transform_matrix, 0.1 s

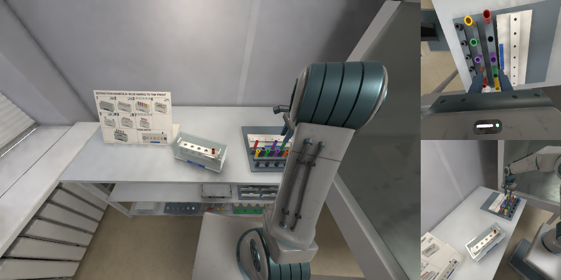R 522 -105 157, 0 0 -100, 99 11 0, 34. Base. Camera 1 164 641, 67 12 -74, 17 -98 0
matrix: -0.112 0.994 -0.003 0.522 0.994 0.112 -0.001 -0.105 -0.001 -0.003 -1.000 0.157; gripper: 0.034
base: 0.000 0.000 0.000

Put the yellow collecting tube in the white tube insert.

matrix: -0.164 0.986 -0.003 0.539 0.986 0.164 0.000 -0.156 0.000 -0.003 -1.000 0.149
